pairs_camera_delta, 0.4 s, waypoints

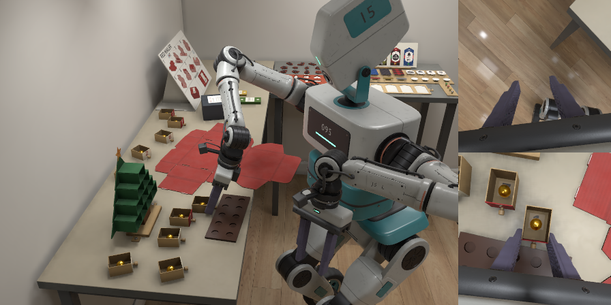R -57 164 1369, -31 79 52, 14 -50 85, 46. L 199 265 1054, -9 91 39, -70 -34 63, 57. Base. Camera 1649, -3 -86 -50

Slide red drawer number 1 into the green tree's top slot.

R: position x=-3 y=-14 z=-7 grip=-1 | base forward=+0 left=+0 turn_left=+0.0
